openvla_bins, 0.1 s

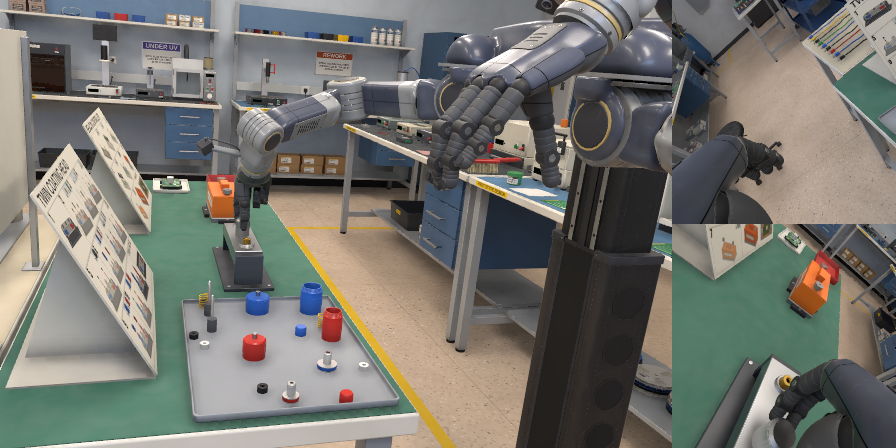R -199 -6 1302, -9 96 25, -21 -27 94, 22, tips 15 27 124, 24 64 125, 6 64 125, -10 43 56, -22 42 51. L 147 -46 559, -8 96 26, 96 0 28, 96, tips 15 12 123, 21 -106 124, 4 -106 125, -13 -107 122, -28 -104 102. Base. Camera 1314, 8 -96 -26

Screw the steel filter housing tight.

128 128 128 124 159 137 19 128 128 128 128 128 128 128 128 128 128 128 128 128 128 128 128 128 128 128 128 128 255 128 128 128 128 128 128 128 128 128 128 128 128 128 128 128 128 128 128
